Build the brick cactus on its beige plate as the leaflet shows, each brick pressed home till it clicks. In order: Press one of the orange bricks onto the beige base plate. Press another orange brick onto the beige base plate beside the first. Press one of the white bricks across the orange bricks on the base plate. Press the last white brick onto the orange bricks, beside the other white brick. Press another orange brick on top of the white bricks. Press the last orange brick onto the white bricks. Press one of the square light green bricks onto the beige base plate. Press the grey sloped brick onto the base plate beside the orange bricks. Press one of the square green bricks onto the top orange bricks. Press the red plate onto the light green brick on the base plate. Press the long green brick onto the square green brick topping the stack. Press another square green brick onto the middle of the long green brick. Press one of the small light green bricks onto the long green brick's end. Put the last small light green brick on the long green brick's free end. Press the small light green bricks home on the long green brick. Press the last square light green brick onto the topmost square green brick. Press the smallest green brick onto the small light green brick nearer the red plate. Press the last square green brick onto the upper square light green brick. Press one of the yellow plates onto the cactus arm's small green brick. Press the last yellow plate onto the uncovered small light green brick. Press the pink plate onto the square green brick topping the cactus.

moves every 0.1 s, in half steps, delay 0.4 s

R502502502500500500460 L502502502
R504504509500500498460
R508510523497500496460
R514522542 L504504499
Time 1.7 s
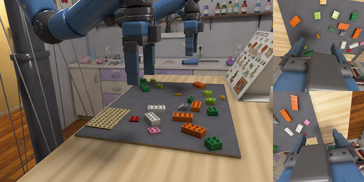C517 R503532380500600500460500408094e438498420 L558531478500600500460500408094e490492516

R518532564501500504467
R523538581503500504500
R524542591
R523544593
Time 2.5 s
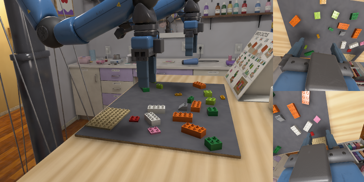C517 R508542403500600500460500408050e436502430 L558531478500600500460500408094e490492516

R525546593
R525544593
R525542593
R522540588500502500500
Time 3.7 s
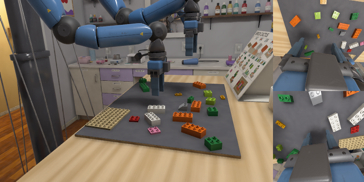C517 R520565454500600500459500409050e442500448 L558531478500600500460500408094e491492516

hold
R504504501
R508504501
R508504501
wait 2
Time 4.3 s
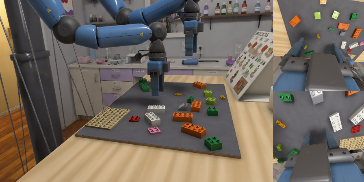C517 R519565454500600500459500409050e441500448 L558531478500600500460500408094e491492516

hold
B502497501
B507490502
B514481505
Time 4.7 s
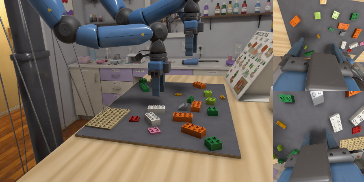C517 R520565454500600500459500409050e442500448 L558531478500600500460500408094e491492516

B520473507
B524466508
B526461510
B528459513
B529457512
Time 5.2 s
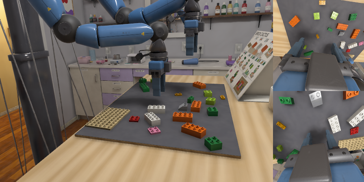C517 R521565451500600499460500408050e444500443 L558530476500600499461500408094e492492512

B528457511
B526459510
B523464509
B520470508
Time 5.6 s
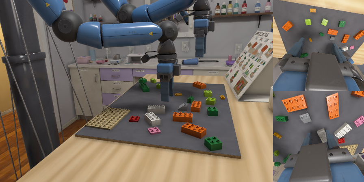C517 R529565432500600500463500407050e454499419 L565531458500600500464500407094e499490488

B516477506
B511485504
B505493502
R503504506
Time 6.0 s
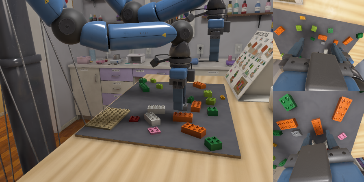C517 R534565414500600500466501406050e460499401 L570531441500600500467500406094e503490471

hold
hold
hold
hold
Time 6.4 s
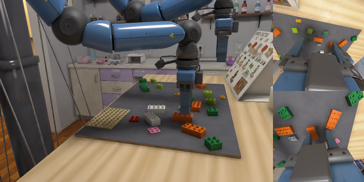C517 R537566409500600500467500406050e462499396 L573531436500600500468500405094e504490467

hold
hold
hold
hold
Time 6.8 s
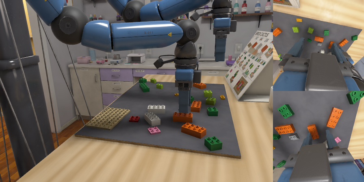C517 R536565410500600500467500406050e461499396 L572531438500600500468500405094e504490468

hold
R504504499 L504504499
hold
hold
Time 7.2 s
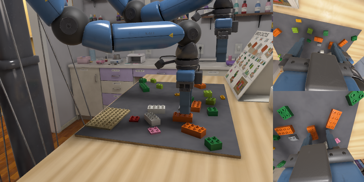C517 R537565409500600500467500406050e462499396 L572531437500600500468500405094e504490467

hold
hold
hold
hold
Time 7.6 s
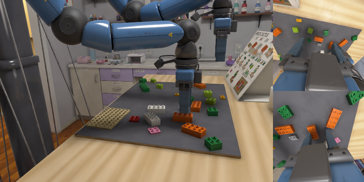C517 R537565410500600500467500406050e461499396 L572531437500600500468500405094e504490467

R504506499
hold
hold
R504506499
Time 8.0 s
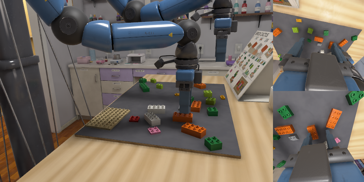C517 R537565410500600500467500406050e461499396 L572531437500600500468500405094e504490467

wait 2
R506508489500494500532 L498516498500500500488
R508510478500484500500 L492532499
R508512474500470500500 L482552501
R508512474500458500500 L476566502500502500500
R508512474500448500500 L470580503500504500500
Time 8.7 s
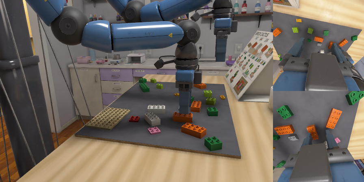C517 R537566409500600500469500405050e461499396 L572532437500600500468500405094e503491468

R510512476500444500500 L466586504500504500500
R510512476498444500500 L464588504500504500500
R508512474498444500500 L466586504500504500500
R508512474500442500500 L470578503
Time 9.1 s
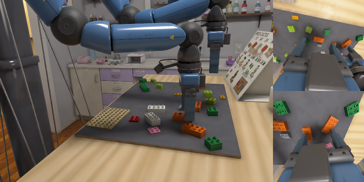C517 R538567403500600500498500400082e462499394 L566545438500600500467500406082e496496470

R510512476500444500500 L474568503500502500500
R510510478500450500500 L482550499500502500500
R509510480500456500500 L490534500500502500500
R507508484500468500500 L498518500
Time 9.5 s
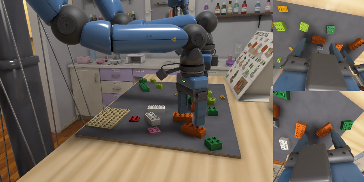C517 R538569397500600500541500409082e463499392 L557563439500600500464500407082e488501473

R506508491500480500500
hold
hold
hold
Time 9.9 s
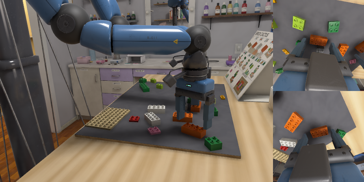C517 R539570393500600500568500427082e464498390 L554570440500600500463500407082e486503473

hold
L506506497
L508508497
L507510495
R506506499500498502500
hold
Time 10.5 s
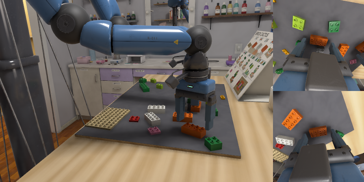C517 R539570393501600500571500429082e464498390 L554570440500600500463500407082e486503474

R504504499500500500500
hold
R504506499 L504506499
L502508500
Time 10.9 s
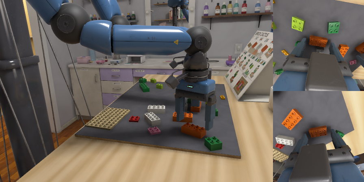C517 R539570393500600500571500430082e464498390 L554570439500600500463500407082e486502473

L502516502
L504530499
L504534499
L504526497
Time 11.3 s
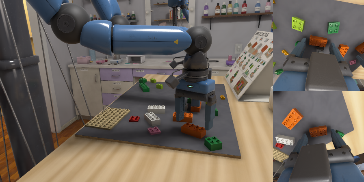C517 R539570393500600500571500430082e464498390 L554570439500600500463500407082e486502473

L506516497
hold
hold
L504506499500500502460
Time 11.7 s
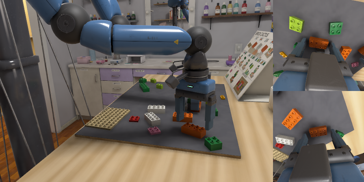C517 R539570393500600500571500430082e464498390 L554575440500600500463500407082e487502473

L504506499500500502460
L504506497500500500460
hold
L504506497500500500460
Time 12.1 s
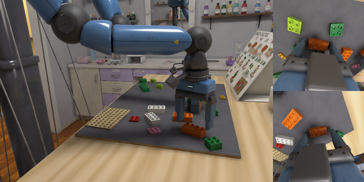C517 R539570393500600500571500430082e464498390 L554576439500600500463500407082e487502473

L504506499500500500490
L504504499500500500490
L504494499500500500490
L504478497
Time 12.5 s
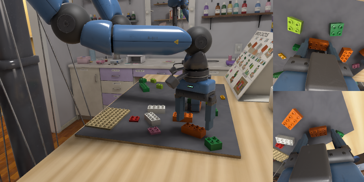C517 R539570393500600500571500430082e464498390 L554576439500600500463500407062e487502473

L485466495
L460460493
L431470490
L410484486
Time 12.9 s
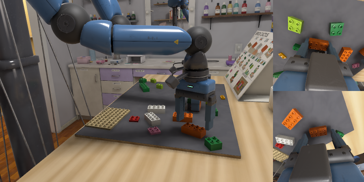C517 R539570393500600500571500430082e464498390 L554574440500600500463500407062e486502473

L400496485
L398500486
L400502485
L400504485
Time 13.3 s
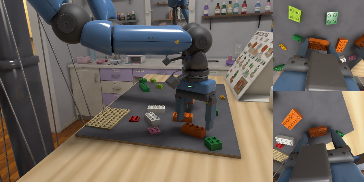C517 R539570393500600500571500430082e464498390 L543566438501600500463500407062e474508477

L400506485
L398508486
L398510486
L400512485
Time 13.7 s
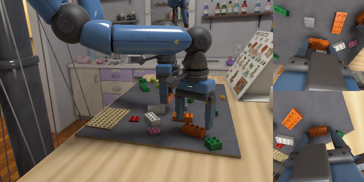C517 R539570393500600500571500430082e464498390 L520565435501600500463500407062e458511484

L400514485
L402518485
L410520486
L421524488
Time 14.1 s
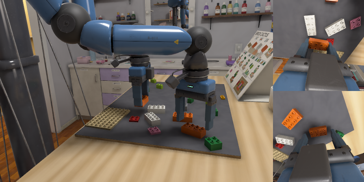C517 R539570393500600500571500430082e464498390 L497566432501600500463500407062e448512493

L443522490
L466520494
L485514497
hold
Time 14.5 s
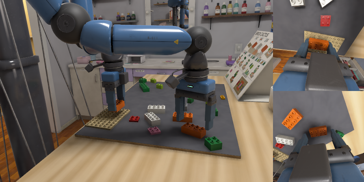C517 R539570393500600500571500430082e464498390 L478569429501600500463501407062e446511500

hold
hold
hold
hold
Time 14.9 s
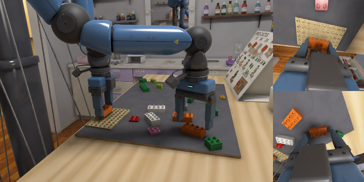C517 R539570393500600500571500430082e464498390 L469572428500600500463500407062e446511502

hold
hold
L502502498
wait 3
L502508500
L504510499500502500500
L504510499
L504508497
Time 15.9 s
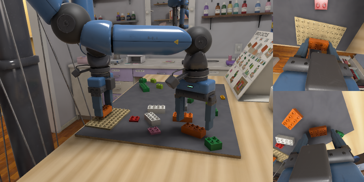C517 R539570393500600500571500430082e464498390 L469572428500600500463500407062e446511502

L502508498
hold
L502504500
hold
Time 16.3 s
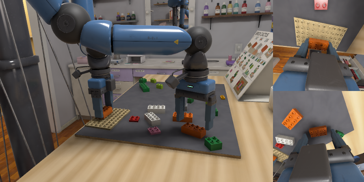C517 R539570393500600500571500430082e464498390 L469573428500600500462500407062e446511502

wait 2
L502512500
L502520500
R506512501 L502530500
R506518501 L502538500
R508530499 L502540500
